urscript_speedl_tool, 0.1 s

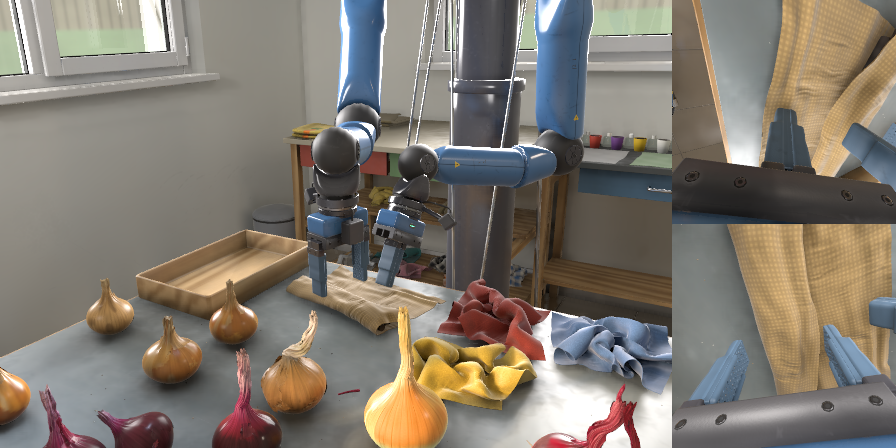R -6 400 918, 0 100 0, 76 0 65, 81. L 76 435 997, -31 89 -33, -60 -46 -65, 0. Base. Camera 452, -1 31 95, 100 3 0

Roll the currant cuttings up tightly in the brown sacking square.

speedl(in_tool([-0.002, -0.002, 0.032, 0.00, 0.00, 0.00]), a=5) # right
rq_move(35) # right
speedl(in_tool([0.000, 0.000, 0.000, 0.00, 0.00, 0.00]), a=5) # left
rq_move(255) # left
set_base([0.000, 0.000, 0.00])
